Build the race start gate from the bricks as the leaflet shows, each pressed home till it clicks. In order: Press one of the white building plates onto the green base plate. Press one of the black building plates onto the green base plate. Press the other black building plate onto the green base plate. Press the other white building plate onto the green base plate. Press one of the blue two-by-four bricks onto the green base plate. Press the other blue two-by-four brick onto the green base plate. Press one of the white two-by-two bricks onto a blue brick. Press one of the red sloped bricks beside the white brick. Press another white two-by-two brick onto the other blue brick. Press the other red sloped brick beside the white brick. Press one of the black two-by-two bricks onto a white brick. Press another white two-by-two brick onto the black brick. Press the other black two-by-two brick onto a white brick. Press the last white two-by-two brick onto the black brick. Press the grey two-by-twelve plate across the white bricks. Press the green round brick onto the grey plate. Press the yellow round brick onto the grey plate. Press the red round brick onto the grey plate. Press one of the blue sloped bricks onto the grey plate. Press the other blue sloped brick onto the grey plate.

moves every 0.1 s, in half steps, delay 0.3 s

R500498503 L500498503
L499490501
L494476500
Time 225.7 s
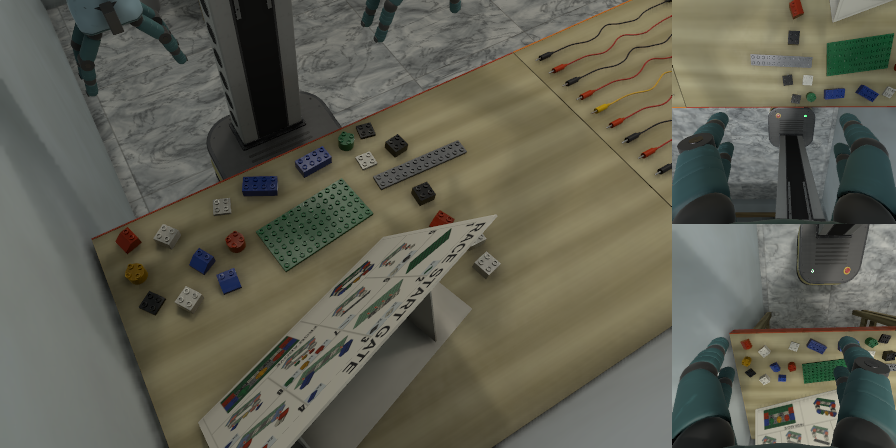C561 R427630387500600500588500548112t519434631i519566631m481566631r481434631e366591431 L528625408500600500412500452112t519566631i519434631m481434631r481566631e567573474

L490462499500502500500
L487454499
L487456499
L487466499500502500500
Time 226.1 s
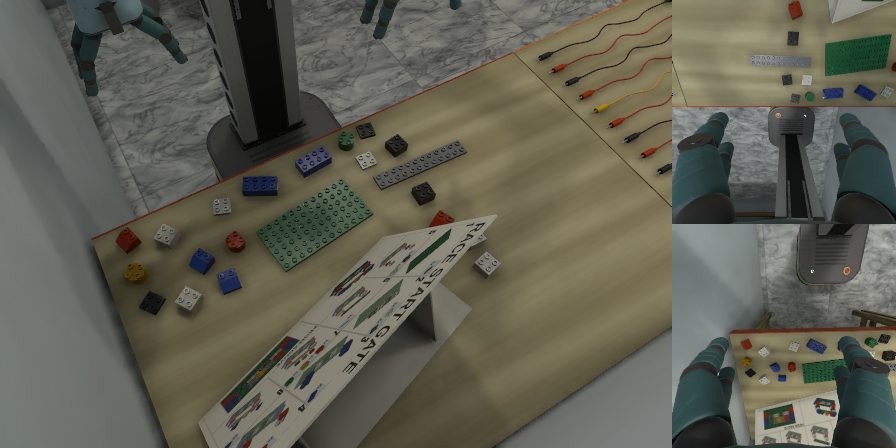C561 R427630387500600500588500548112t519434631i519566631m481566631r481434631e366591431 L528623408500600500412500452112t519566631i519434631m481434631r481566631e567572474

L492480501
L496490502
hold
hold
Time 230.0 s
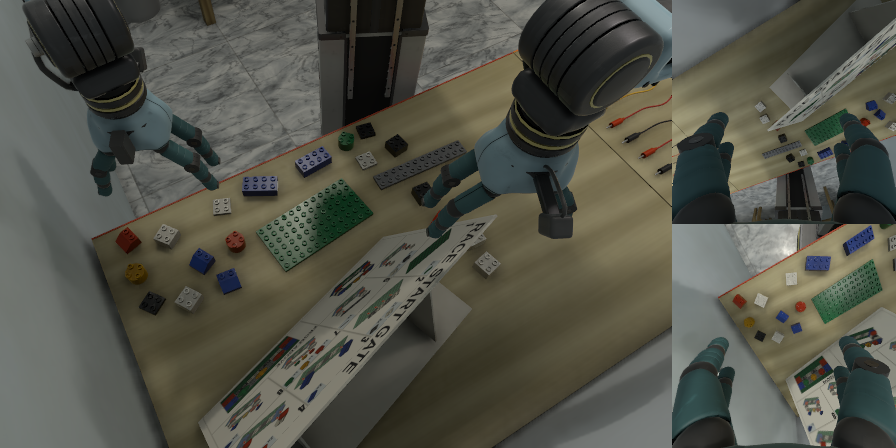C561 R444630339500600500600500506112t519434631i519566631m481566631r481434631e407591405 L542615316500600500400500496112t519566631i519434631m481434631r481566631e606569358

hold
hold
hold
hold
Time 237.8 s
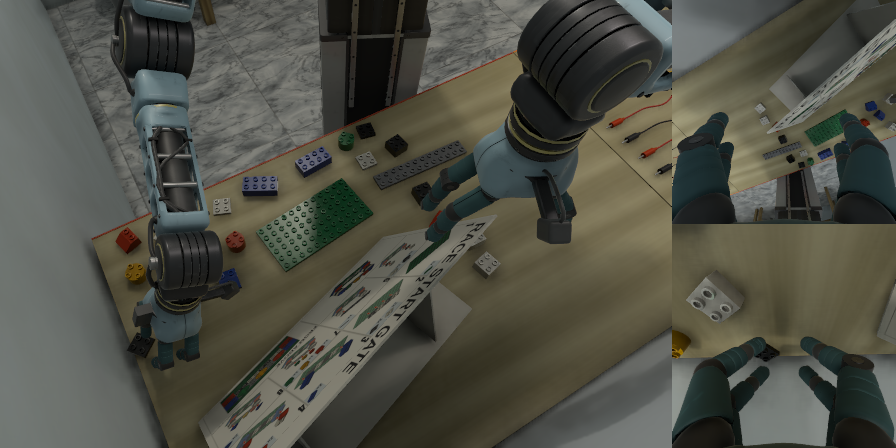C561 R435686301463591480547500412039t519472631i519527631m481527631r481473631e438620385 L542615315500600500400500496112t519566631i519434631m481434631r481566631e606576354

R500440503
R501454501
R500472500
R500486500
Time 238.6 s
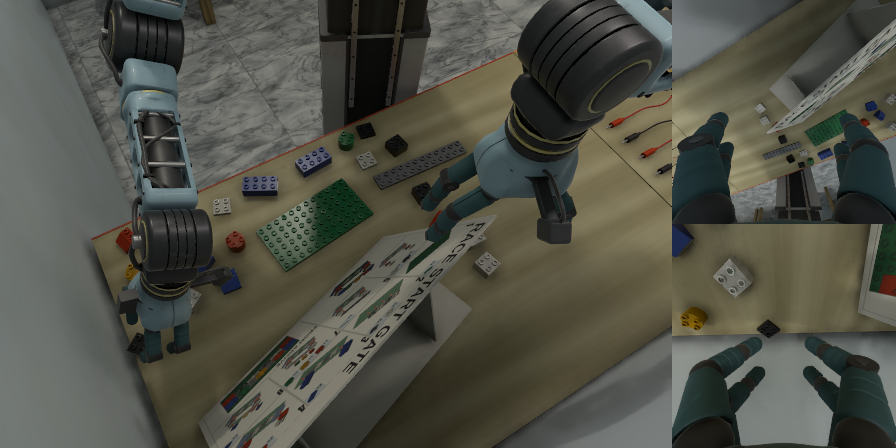C561 R435673301463591480547500412044t519470631i519530631m481530631r481470631e435619386 L542615315500600500400500496112t519566631i519434631m481434631r481566631e606576354

Rt500495501i500506501m500506501r500494501
Rt500483503i500517503m500517503r500483503
Rt500474502i500528501m500529501r500471501
Rt500473500i500530499m500530499r500470499
Rt500480497i500522497m500522497r500478497
hold
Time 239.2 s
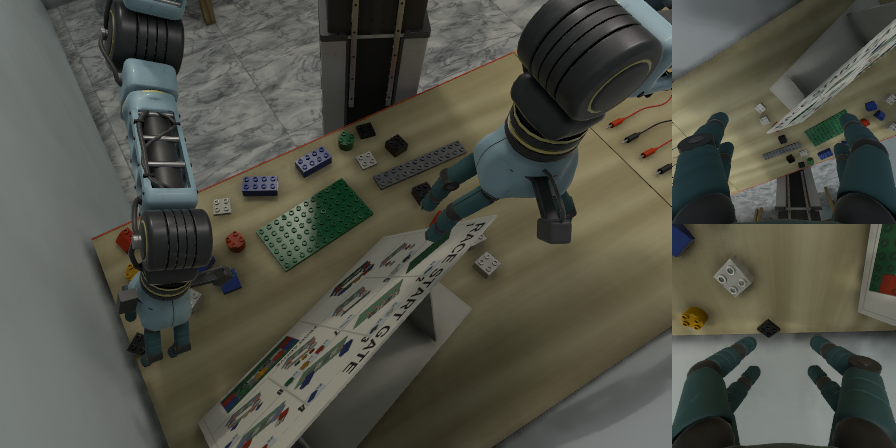C561 R435673301463591480547500412064t519459633i519539633m481539633r481461633e435619386 L542615315500600500400500496112t519566631i519434631m481434631r481566631e606576354

hold
hold
R506502527500496500500t500505500i500494500m500494500r500506500
R513506554503490500500t500513500i500488500m500488500r500512500
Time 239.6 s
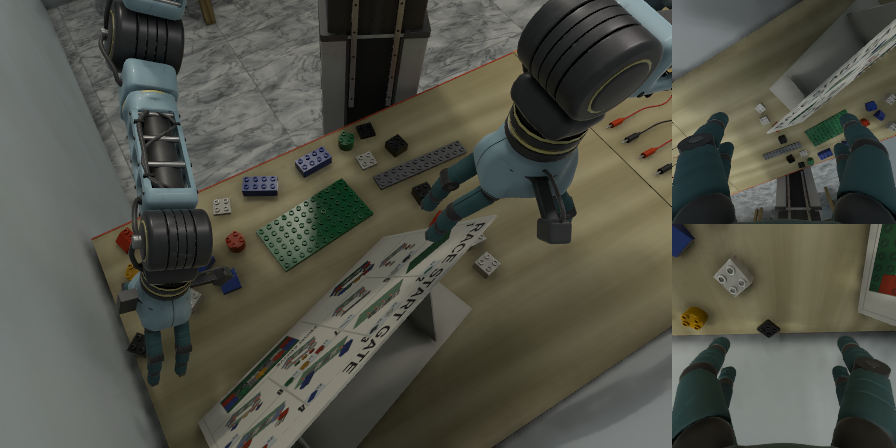C561 R435673301463591480547500412112t519435631i519565631m481565631r481435631e435619386 L542615315500600500400500496112t519566631i519434631m481434631r481566631e606576354

R520514595510474501500t500512500i500488500m500488500r500512500
R525520623516456500500t500511500i500489500m500489500r500511500
R530528644523436499500t500512498i500489500m500489500r500511500
R532532651529420494500t500512493i500489495m500489496r500511496
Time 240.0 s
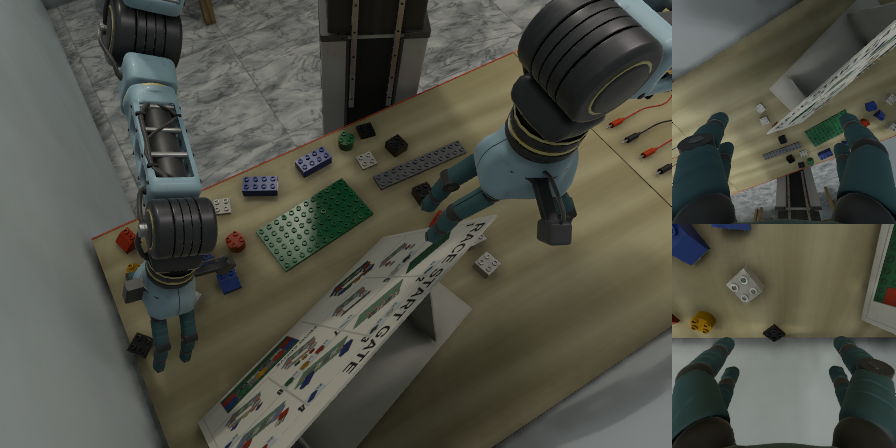C561 R437673306464591479551501414098t519443631i519558631m481558632r481442632e434620389 L542615315500600500400500496112t519566631i519434631m481434631r481566631e606576354

R532538648535412491500t500514487i500489490m500489491r500511491
R530542641536408486500t500516483i500483483m500485484r500515484
R526544627537412482500t500512487i500485485m500485484r500515484
R523546613536420481500t500505494i500489488m500488487r500512487
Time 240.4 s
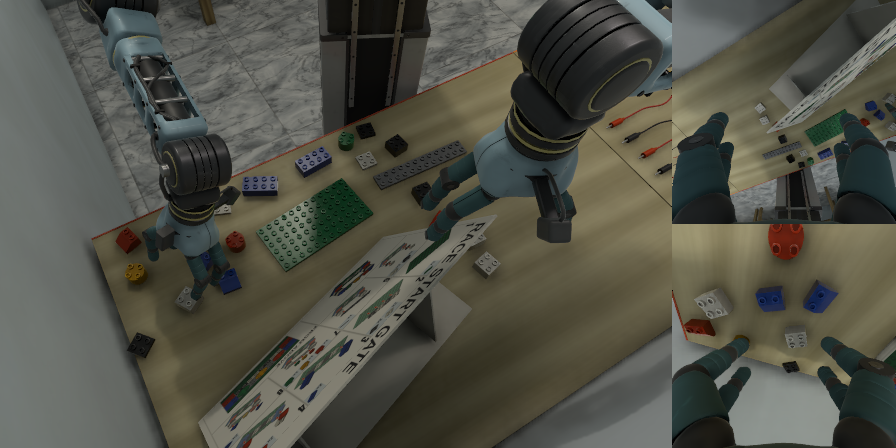C561 R442678331473594479581510442070t519459627i519544629m481545630r481455630e423616407 L542615315500600500400500496112t519566631i519434631m481434631r481566631e606576354

R518546591531432480500t500502497i500496494m500495494r500505494
R516546573524446481500t500501500i500501500m500501500r500499500
R510542546518464486500t500504498i500495499m500496499r500504499
R506534527509482492500t500501500i500499500m500499500r500500499
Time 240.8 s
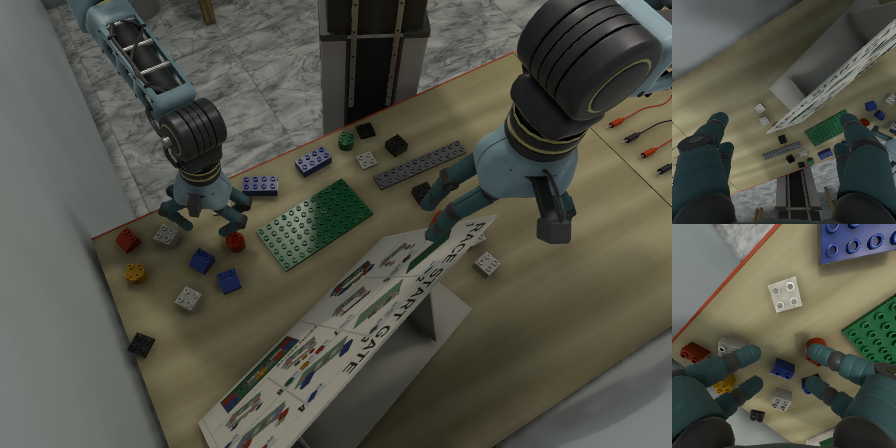C561 R447687353491599491599508492040t519472612i519528613m481528613r481472613e411605415 L542615315500600500400500496112t519566631i519434631m481434631r481566631e606576354

R504522511t500502499i500495498m500495498r500505498
R502510504501498499500t500498500i500501499m500500499r500500499
Rm500501499
hold
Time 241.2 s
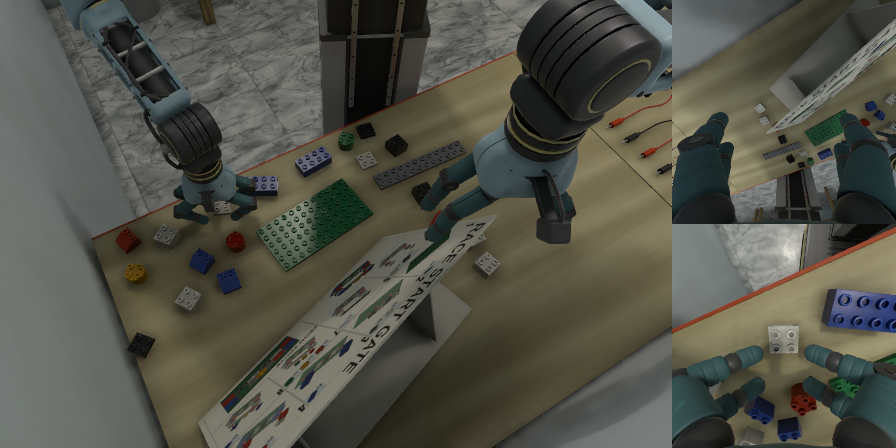C561 R449694361500600500599500514035t519474611i519526612m481526612r481473612e408603415 L542615315500600500400500496112t519566631i519434631m481434631r481566631e606576354

Rr500499500
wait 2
R501506501
R502514504
R502518504
R501516501
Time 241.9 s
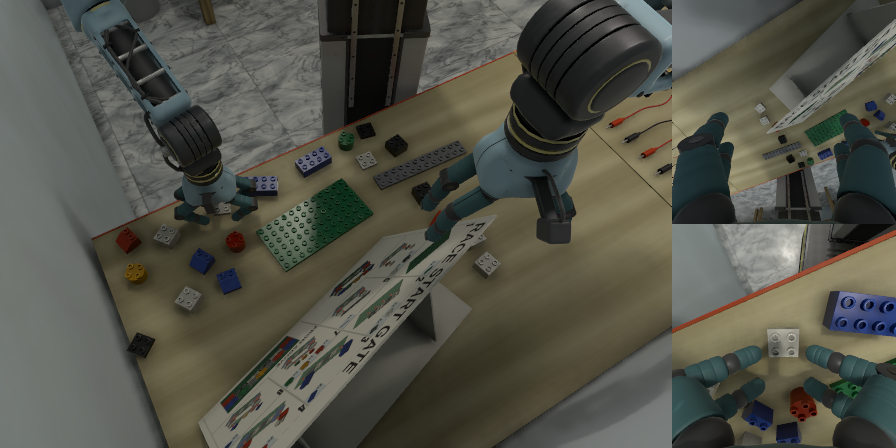C561 R449695361500600500599500514037t519473611i519527611m481527611r481473611e409603415 L542615315500600500400500496112t519566631i519434631m481434631r481566631e606576354

R501510501
hold
hold
hold
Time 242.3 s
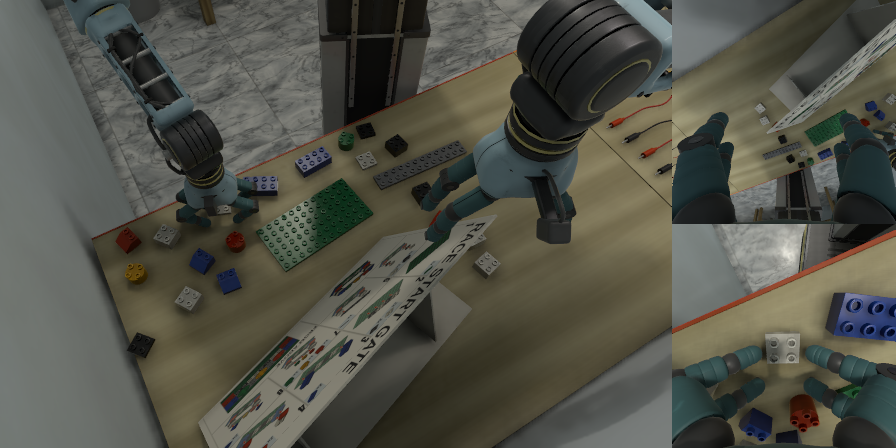C561 R449698361500600500599499514037t519473611i519527611m481527611r481473611e410605415 L542615315500600500400500496112t519566631i519434631m481434631r481566631e606576354

Rt500503498i500497498m500497498r500502498
hold
Rt500503498i500497498m500497498r500503498
Rt500504500i500497499m500497499r500503499
Rt500505500i500496499m500496499r500504499
Rt500505500i500495500m500495500r500505500
Rt500505500i500495500m500495500r500505500
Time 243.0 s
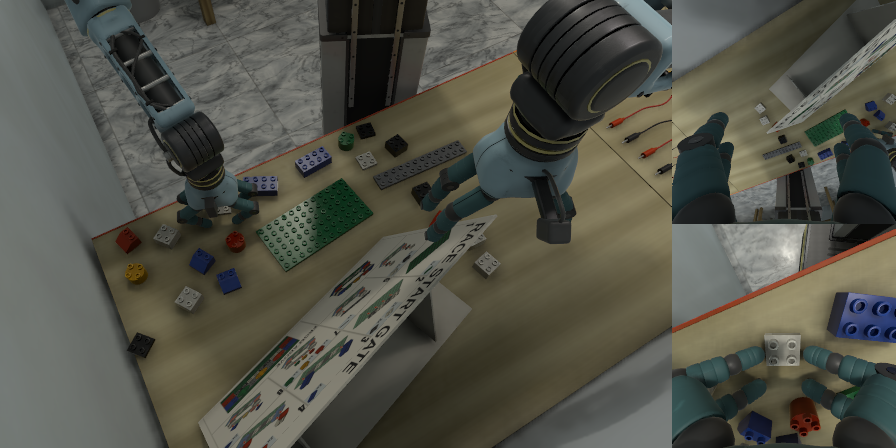C561 R449698361500600500599500514032t519476609i519524610m481525610r481475610e410605415 L542615315500600500400500496112t519566631i519434631m481434631r481566631e606576354

Rt500505500i500495500m500495500r500505500
Rt500505500i500495500m500495500r500505500
R501500501t500501500i500499500m500495500r500505500
Rt500500499i500500499m500495500r500505500
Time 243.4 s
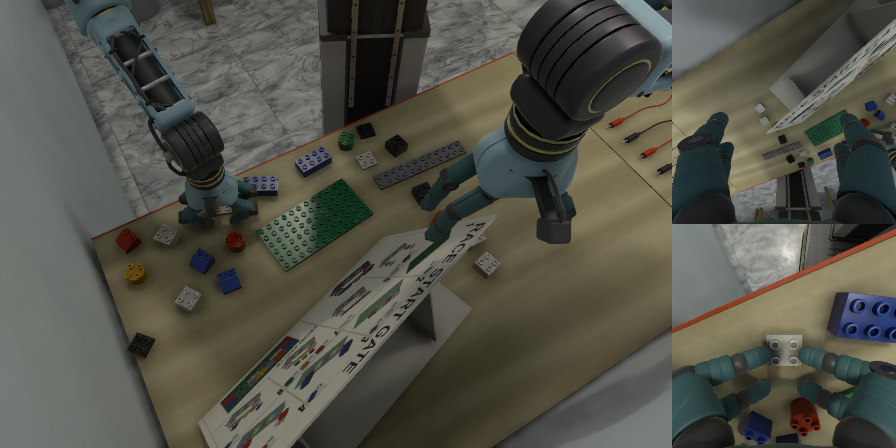C561 R449698361500600500599500514022t519482609i519520609m481520609r481480609e410605415 L542615315500600500400500496112t519566631i519434631m481434631r481566631e606576354

Rm500495500r500505500
Rm500495500r500505500
Rm500495500r500505500
Rm500495500r500505500
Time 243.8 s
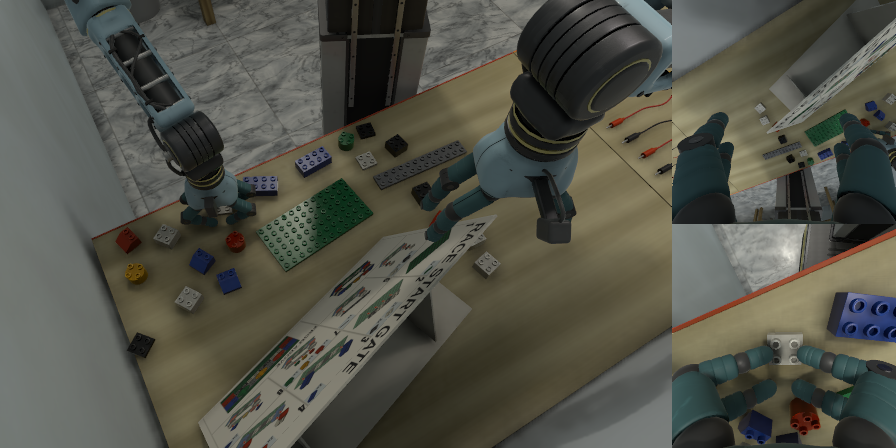C561 R449698361500600500599500514020t519483610i519519610m481514609r481486609e410605415 L542615315500600500400500496112t519566631i519434631m481434631r481566631e606576354

Rm500495500r500505500
Rt500501499i500498499m500499499r500501499
Rt500504498i500494497m500496496r500504496
Rt500507496i500489494m500492493r500508493
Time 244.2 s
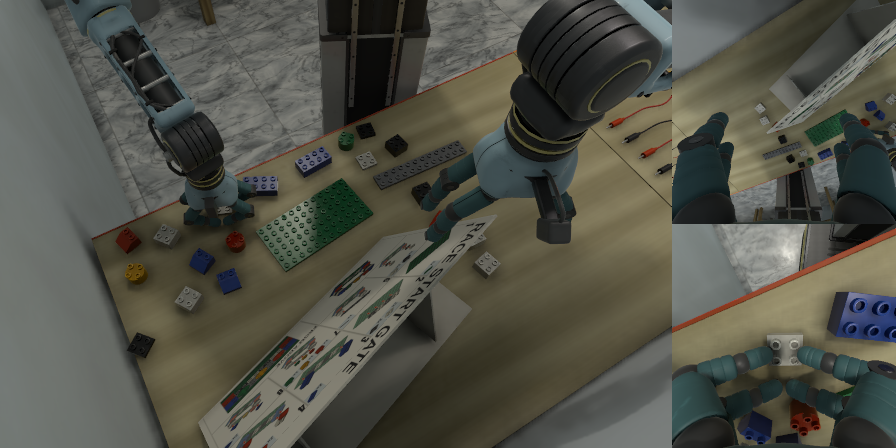C561 R449698361500600500599500514020t519483609i519519609m481508609r481491609e410605415 L542615315500600500400500496112t519566631i519434631m481434631r481566631e606576354

Rt500508495i500488492m500491492r500509492
Rm500492494r500508494
hold
R501496501
R506482500499498501500e500498503
R518466497499494501500e499496501
R552460490500482500500e512514489
R589462480500470500500
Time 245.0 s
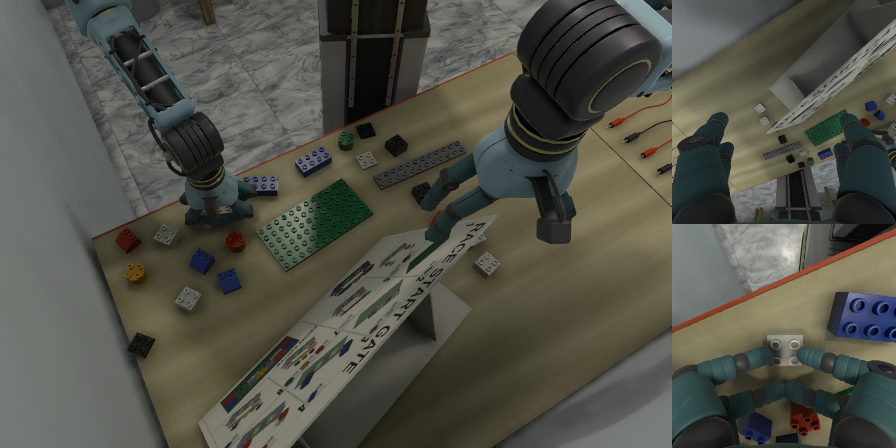C561 R449698361500600500599500514020t519483609i519519609m481505607r481495607e410605415 L542615315500600500400500496112t519566631i519434631m481434631r481566631e606576354

R620472473500460500500
R635480468500456500500
R633490471500456500500
R620498473499458499500
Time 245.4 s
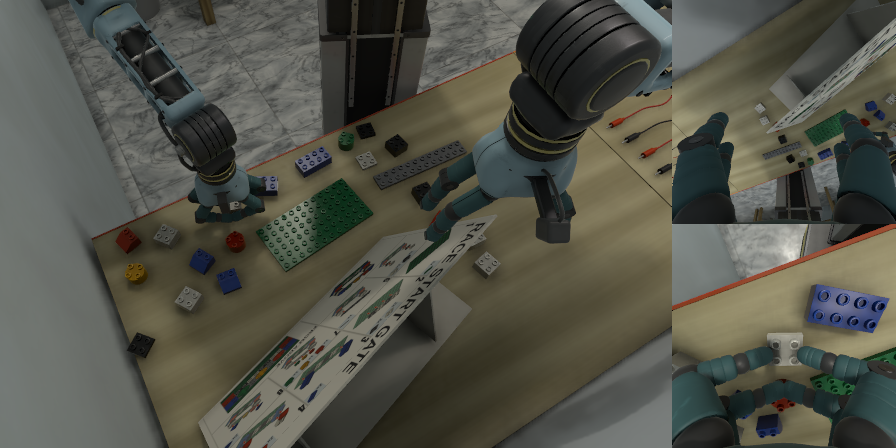C561 R457692359500600500597500523020t519483609i519519609m481505607r481495607e412607414 L542615315500600500400500496112t519566631i519434631m481434631r481566631e606576354

R599508478499466499500
R578514484499474499500
R550520491500484500500
R525522496
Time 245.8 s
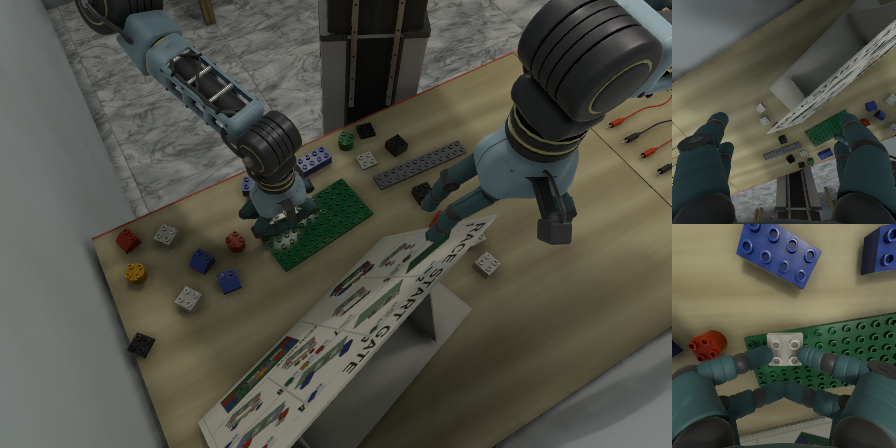C561 R480690354500600500587500549020t519483609i519519609m481505607r481495607e425618404 L542615315500600500400500496112t519566631i519434631m481434631r481566631e606576354

R508516499
hold
hold
hold
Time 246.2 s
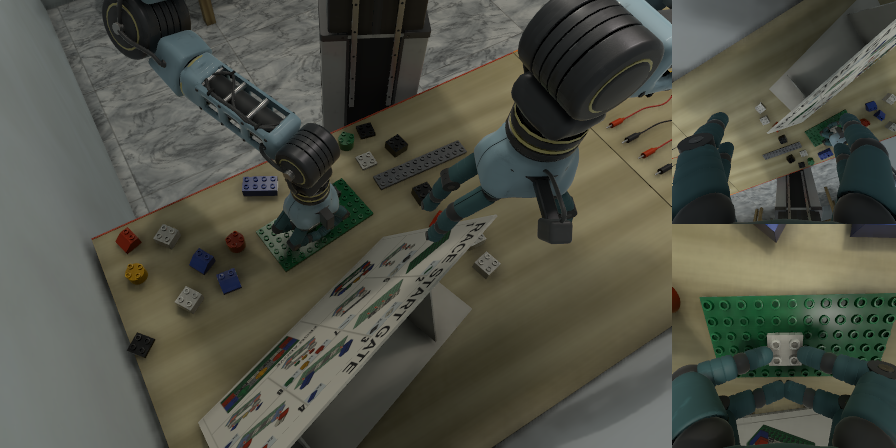C561 R490694351499600500581500559020t519483609i519519609m481505607r481495607e433622399 L542615315500600500400500496112t519566631i519434631m481434631r481566631e606576354

hold
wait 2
R497502503
R495502503
hold
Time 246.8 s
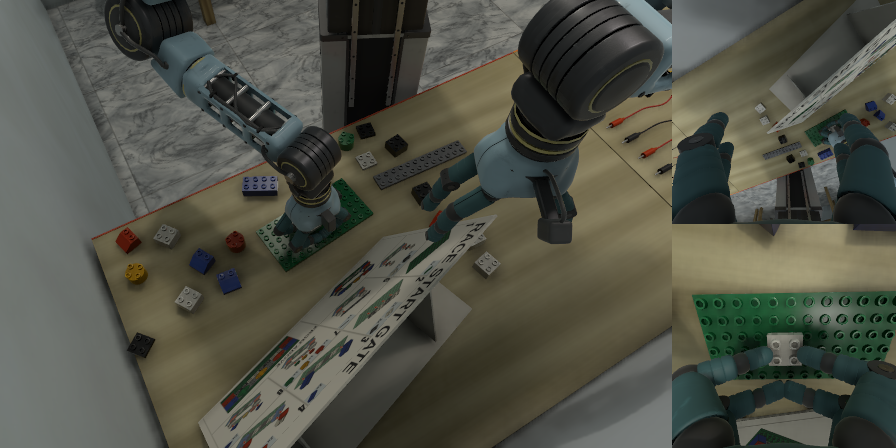C561 R491695351500600500581500559020t519483609i519519609m481505607r481495607e434622399 L542615315500600500400500496112t519566631i519434631m481434631r481566631e606576354

hold
hold
hold
hold
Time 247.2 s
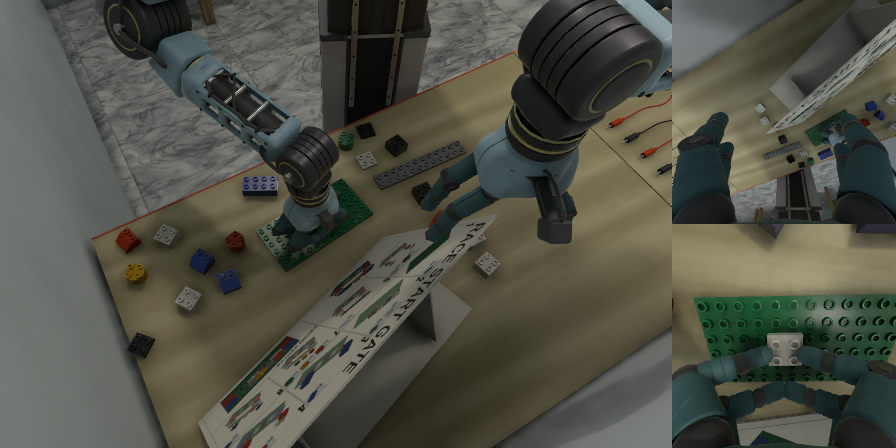C561 R490695351500600500581500559020t519483609i519519609m481505607r481495607e433622399 L542615315500600500400500496112t519566631i519434631m481434631r481566631e606576354

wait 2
R501506501501498501500
R501514501
R501518501
R500520503
R500524503
R500522503
hold
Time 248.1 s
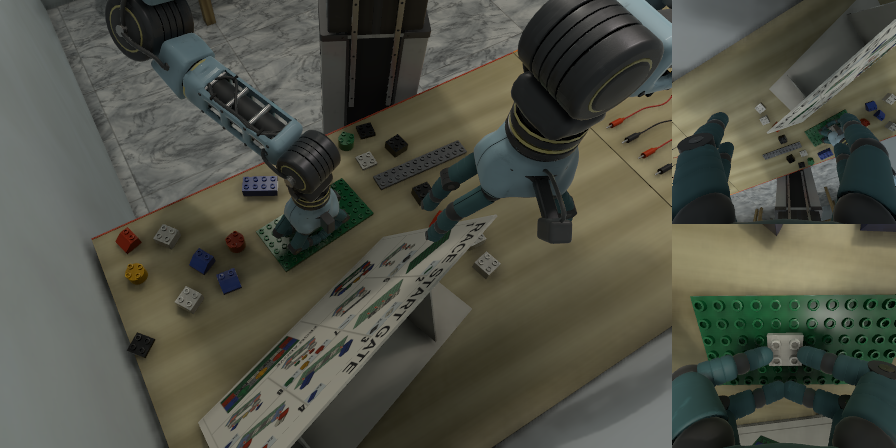C561 R490696351499600501580500560020t519483608i519519608m481505607r481495607e434622399 L542615315500600500400500496112t519566631i519434631m481434631r481566631e606576354

R500520503
hold
hold
hold
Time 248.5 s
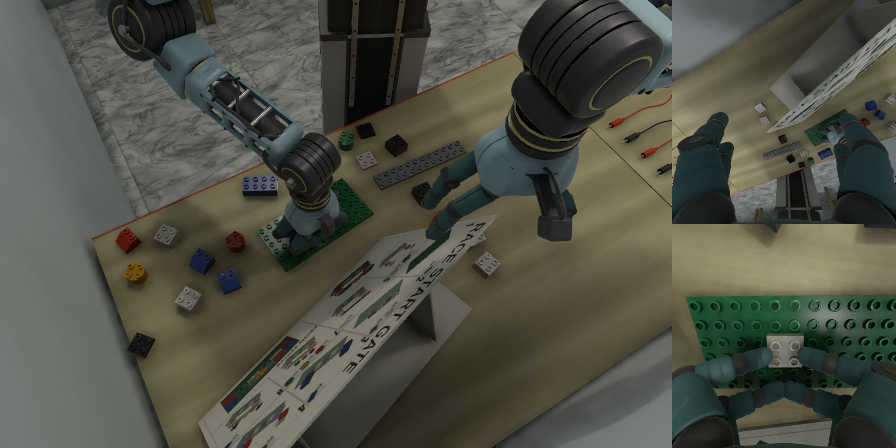C561 R490698351499600501580501560020t519483607i519519607m481505607r481495607e435622398 L542615316500600500400500496112t519566631i519434631m481434631r481566631e606576354

R500512503t500504499i500494498m500496497r500504497
R500504503t500501500i500500501m500499500r500500501
R500500503t500498500i500502500m500502500r500498500
R500496503t500495500i500504501m500504500r500496500
R500494503t500493501i500506503m500512500r500487500
R499490501500502500500t500495501i500504502m500515501r500485501
R496474499500506500500t500499501i500501501
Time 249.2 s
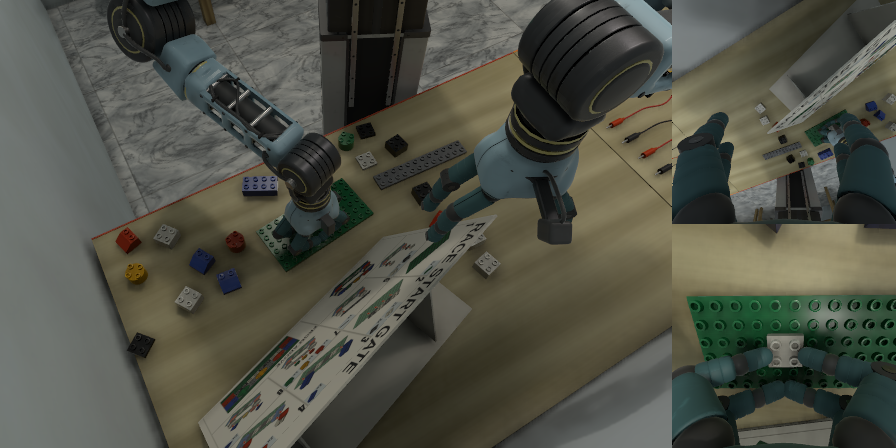C561 R490697351499600501580500560021t519483607i519520607m481507608r481494607e434622398 L542615315500600500400500496112t519566631i519434631m481434631r481566631e606576354

R490458494499514501500i500499500m500507501r500493501
R470452479493536507500e494498510
R450456463489560512500t500500501r500498501
R432464450485580516500
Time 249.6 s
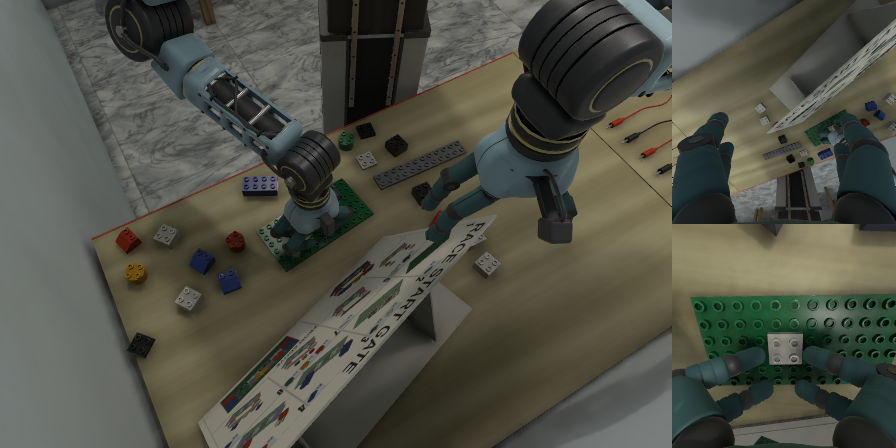C561 R490696351499600501581500559032t519476608i519524609m481520608r481480608e434622399 L542615315500600500400500496112t519566631i519434631m481434631r481566631e606576354

R423470442483588517500
R417476437477592517500
R412480436474592514500
R408484432470592513500m500501500
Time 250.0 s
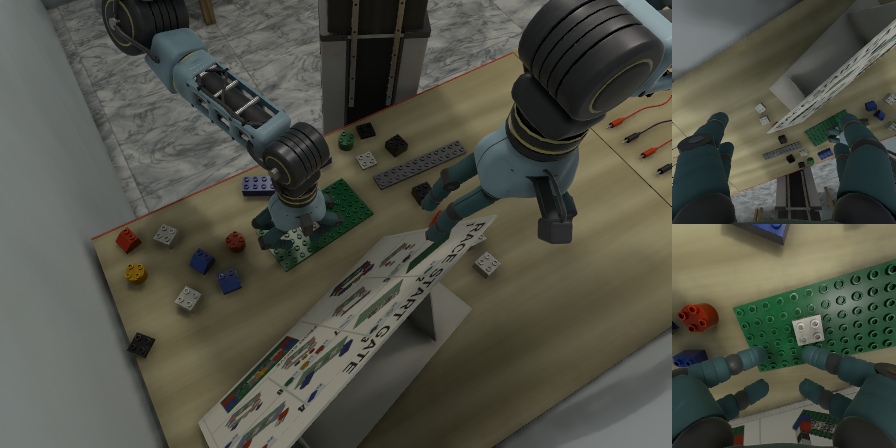C561 R482688345493600497595508530030t519477609i519523609m481522609r481477609e432622401 L542615315500600500400500496112t519566631i519434631m481434631r481566631e606576354

R402486430468592512500
R396488424464590511500
R392490420462586509500
R396492421465574506500
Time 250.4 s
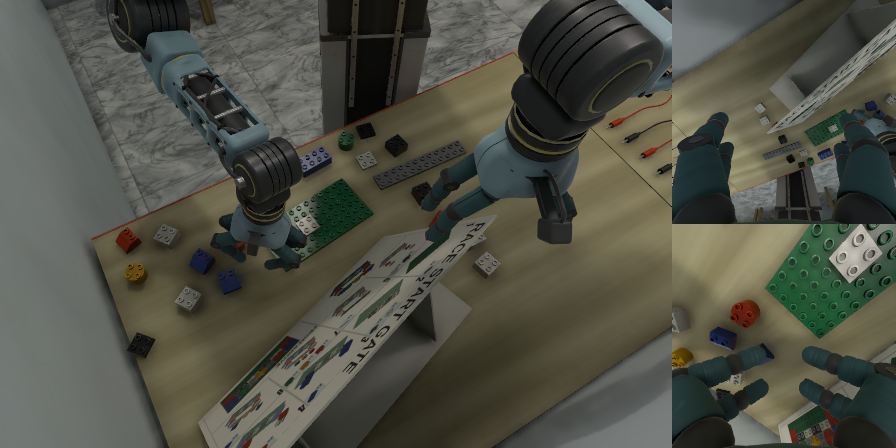C561 R466684333481598490595516473030t519477609i519523609m481522609r481477609e433622401 L542615315500600500400500496112t519566631i519434631m481434631r481566631e606576354

R402494427469562505500
R415496436476544503500
R429498448483528504500
R448500462490514502500
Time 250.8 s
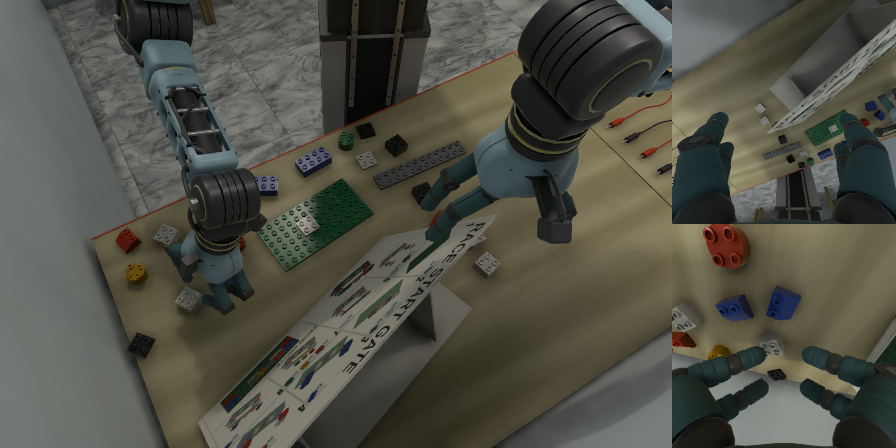C561 R447682319469593483566509426030t519477609i519523609m481523609r481477609e435623399 L542615315500600500400500496112t519566631i519434631m481434631r481566631e606576354

R464500474
R481500486497502500500
hold
hold
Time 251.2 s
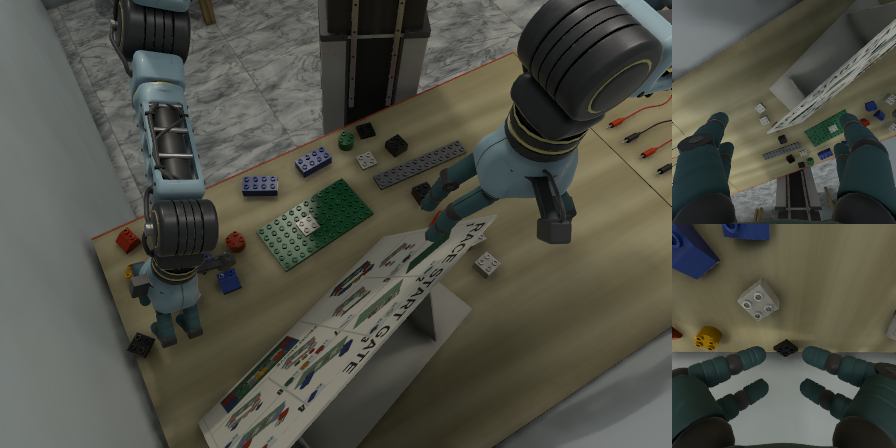C561 R433682309463591481548501413030t519477609i519523609m481523609r481477609e436622394 L542615315500600500400500496112t519566631i519434631m481434631r481566631e606576354

hold
hold
hold
hold
Rt500502503i500499503m500499503r500500503
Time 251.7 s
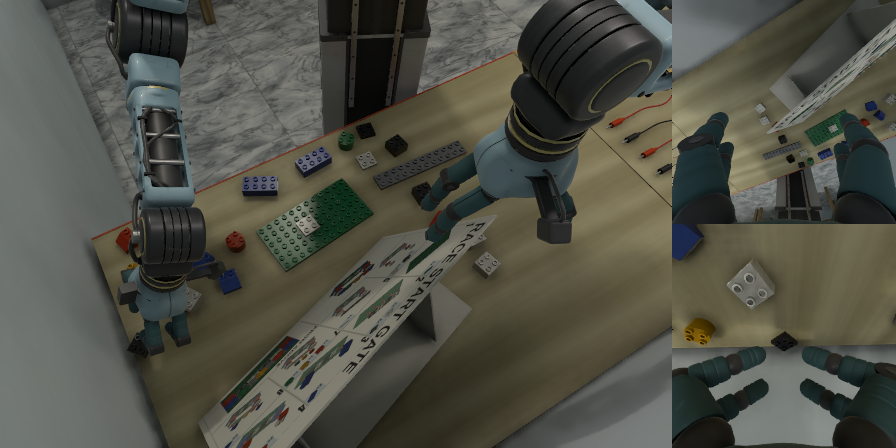C561 R431682307463591480548500412030t519477609i519523609m481523609r481477609e435621392 L542615315500600500400500496112t519566631i519434631m481434631r481566631e606576354

Rt500514511i500497515m500498514r500503514
Rt500528515i500492526m500492526r500508526
Rt500540511i500490526m500489526r500511526
Rt500545498i500490517m500490517r500510517
Rt500534491i500491507m500491507r500509506
Ri500489501
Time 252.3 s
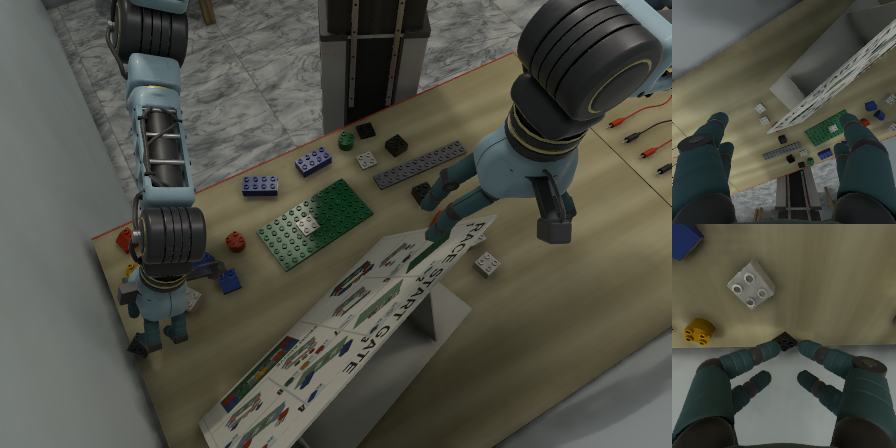C561 R431682307463591480548500412009t519495624i519520628m481521628r481480629e435621392 L542615315500600500400500496112t519566631i519434631m481434631r481566631e606576354

Rt499516488i500490500m500496500
Rt496505495i500475493m500497495r500505495
Rt489492500i500479483m500499484r500501485
Rt487483502i500485473m500501471r500498472
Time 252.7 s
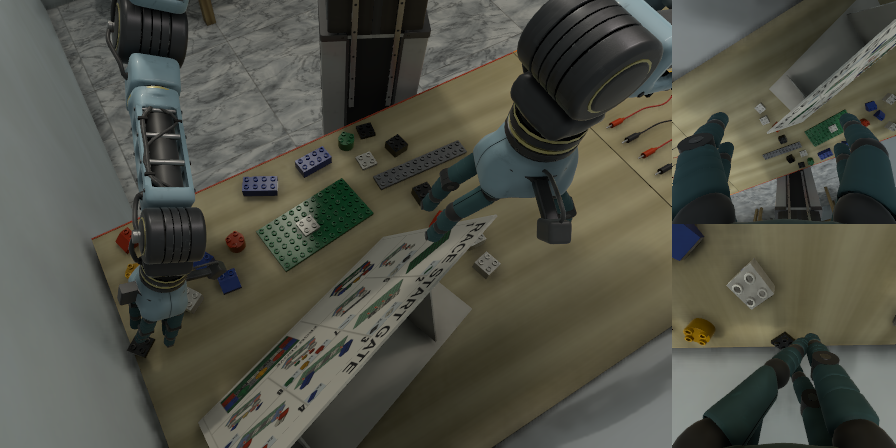C561 R431682307463591480548500412000t518519629i519530641m481512640r481489639e435621392 L542615315500600500400500496112t519566631i519434631m481434631r481566631e606576354

Rt489485501i500490468m500505470r500495471
Ri500494477r500495479
Rt495493500i500500487
Rt497497500r500498495
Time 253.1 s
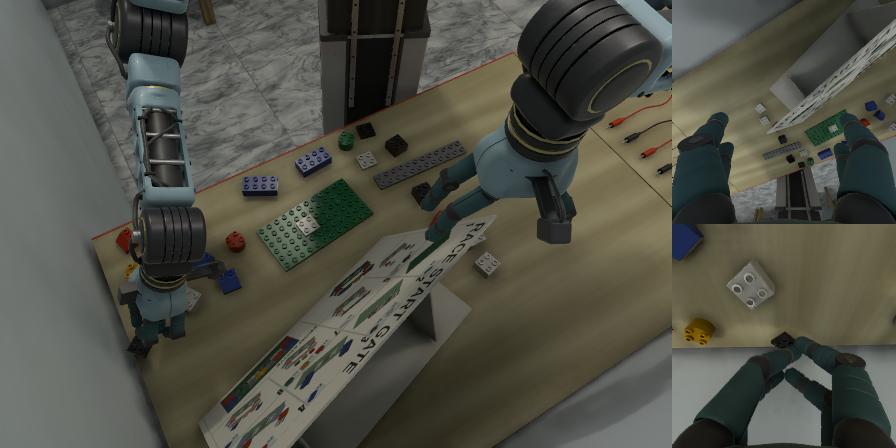C561 R431682307463591480548500412000t507508630i519516626m481508622r481492622e435621392 L542615315500600500400500496112t519566631i519434631m481434631r481566631e606576354

Rt498498501i500501497r500499498
R494504498500498503500t499500501i500500498m500500499
R481518491502492504500i500499498
R471528485503486505500t499501500
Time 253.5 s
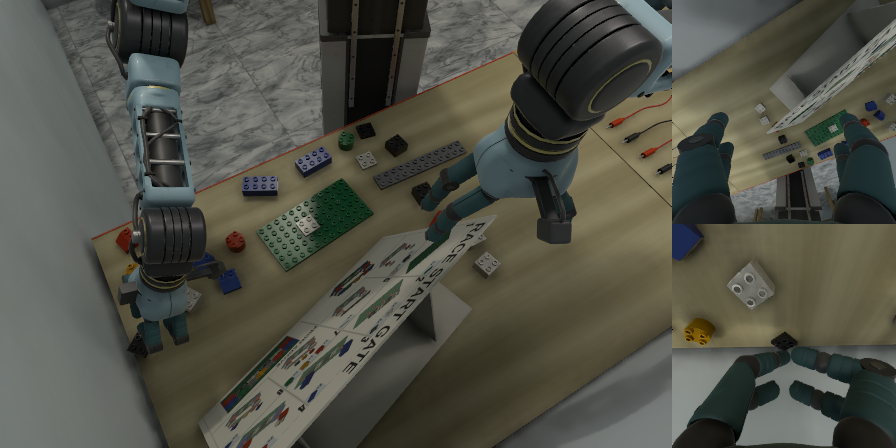C561 R431682307463591480548500412000t502499631i519514608m481513606r481488606e435621392 L542615315500600500400500496112t519566631i519434631m481434631r481566631e606576354

R463530481505484507500
R465530482503484508500t500501500i500499499
R475528486502488507500
R487526494502492504500
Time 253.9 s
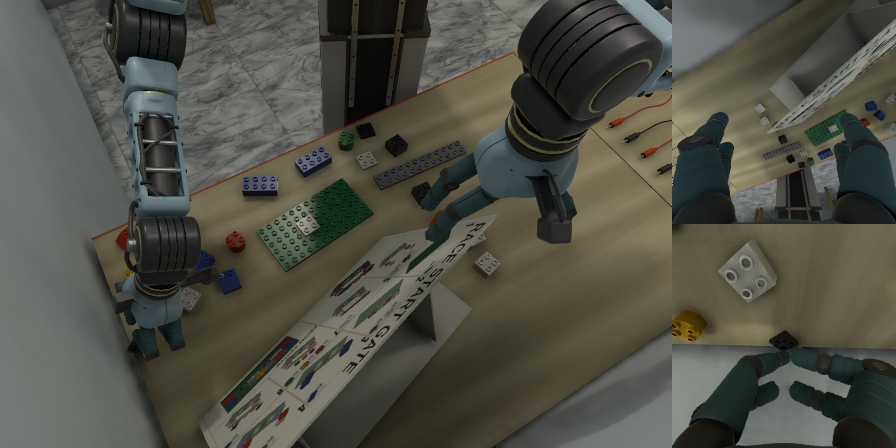C561 R427685305462590479552503415000t501499632i519514606m481513605r481488606e435621391 L542615315500600500400500496112t519566631i519434631m481434631r481566631e606576354

R496520499
R499516501
R500512503
R501508501
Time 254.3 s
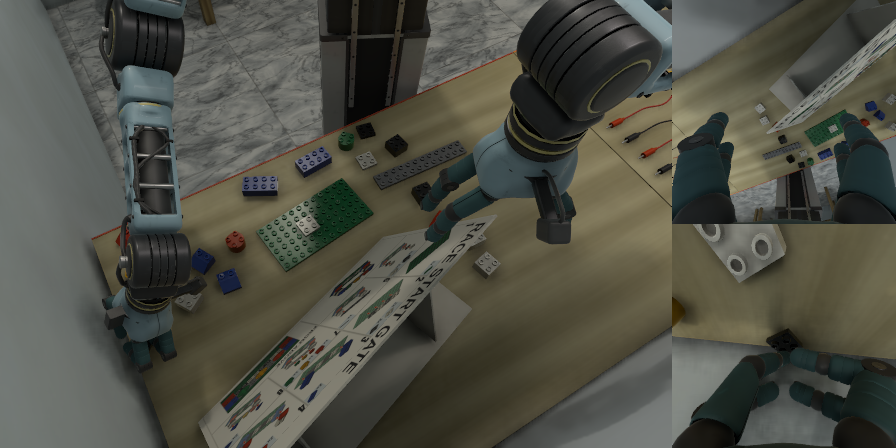C561 R423691302460589478558506419000t501500632i519513605m481513605r481487606e435619387 L542615315500600500400500496112t519566631i519434631m481434631r481566631e606576354

hold
R509508502
R520508502
R536508505
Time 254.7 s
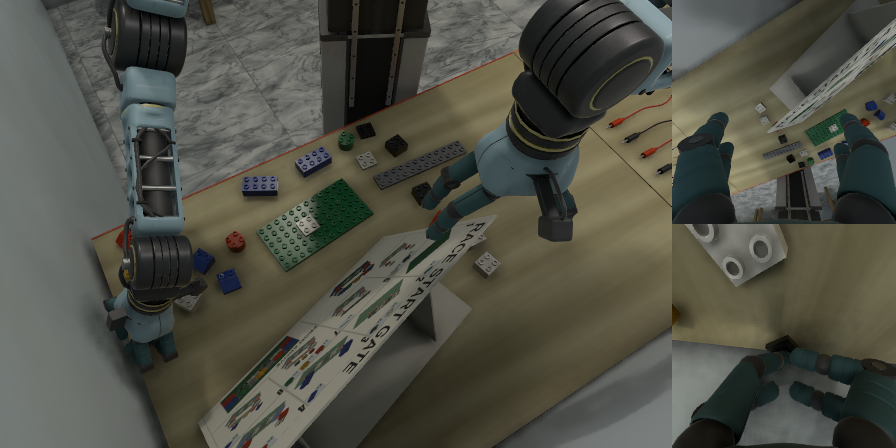C561 R423692302460589478558506419000t501500632i519513605m481513605r481487606e436619386 L542615316500600500400500496112t519566631i519434631m481434631r481566631e606576354

R551508505t500501500
R560506505
R565506504
R567506506
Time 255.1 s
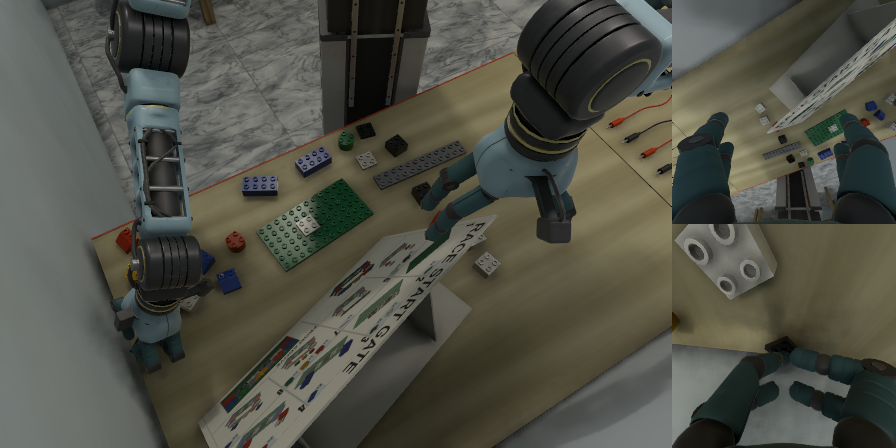C561 R426692302459589478558506419000t501500632i519513605m481513605r481487606e437620386 L542615315500600500400500496112t519566631i519434631m481434631r481566631e606576354

R564508506
R560506505
R551506505
R539504505
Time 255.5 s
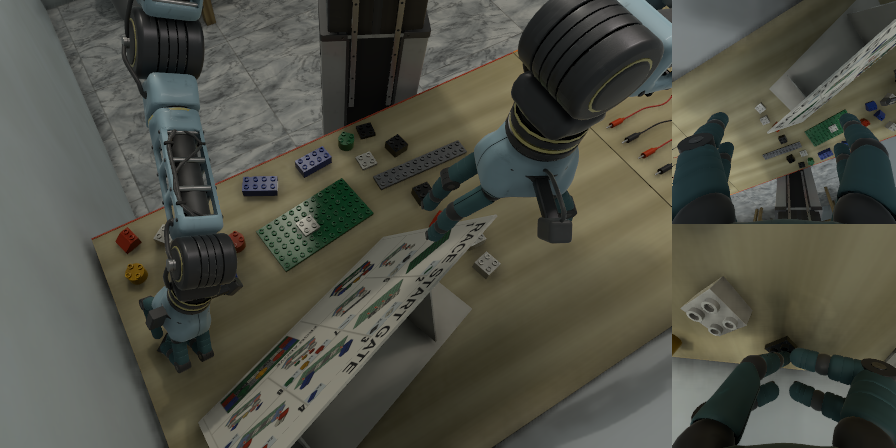C561 R437692302459589478558507419000t501500632i519513605m481513605r481487606e441621386 L542615315500600500400500496112t519566631i519434631m481434631r481566631e606576354

R521500503
R510492504
R503478503
R499468501503496497500
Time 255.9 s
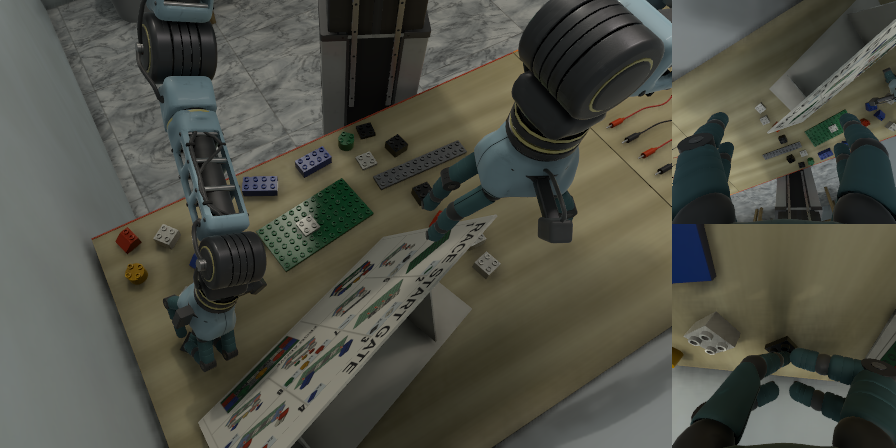C561 R445692303459589478558507419000t501500632i519513605m481513605r481487606e445623385 L542615315500600500400500496112t519566631i519434631m481434631r481566631e606576354

R499468499508486491500
R496474496516474485500
R494482492521464479500
R492486488525456474500
